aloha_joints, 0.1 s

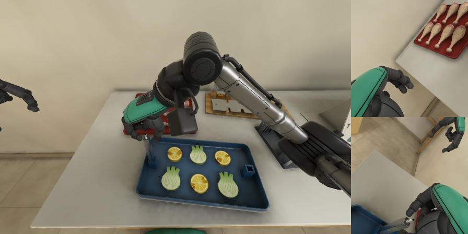R joints 73 22 -53 123 75 -87 3, 354 72 167, 3 1 -100, 10 100 1, 13, tips 15 27 124, 15 67 125, 6 43 71, -10 41 61, -22 40 55. L joints 81 114 -56 123 111 -62 -9, 392 408 204, 1 0 -100, -94 34 -1, 64, tips 15 -7 124, 24 -86 126, 6 -86 126, -10 -40 66, -21 -39 59. Torso joints 198. Base. Head 0 34. Camera 167 0 427, 71 0 -71, 0 -100 0
[1.409, 1.996, -0.977, 2.141, 1.937, -1.076, -0.161, 0.67, 0.015, -0.007, 0.124, 0.024, -0.086, 0.126, 0.006, -0.086, 0.126, -0.010, -0.040, 0.066, -0.021, -0.039, 0.059, 1.272, 0.377, -0.918, 2.138, 1.316, -1.522, 0.049, 0.14, 0.015, 0.027, 0.124, 0.015, 0.067, 0.125, 0.006, 0.043, 0.071, -0.010, 0.041, 0.061, -0.022, 0.040, 0.055, 0.198, 0.000, 0.000, 0.000, 0.002, 0.601]

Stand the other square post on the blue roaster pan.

[1.409, 1.995, -0.977, 2.141, 1.936, -1.077, -0.160, 0.67, 0.015, -0.008, 0.124, 0.024, -0.086, 0.126, 0.006, -0.086, 0.126, -0.010, -0.040, 0.066, -0.021, -0.039, 0.059, 1.329, 0.368, -0.869, 2.115, 1.357, -1.568, 0.091, 0.19, 0.015, 0.023, 0.124, 0.015, 0.070, 0.125, 0.007, 0.043, 0.073, -0.010, 0.040, 0.066, -0.021, 0.039, 0.058, 0.198, 0.000, 0.000, 0.000, -0.001, 0.601]
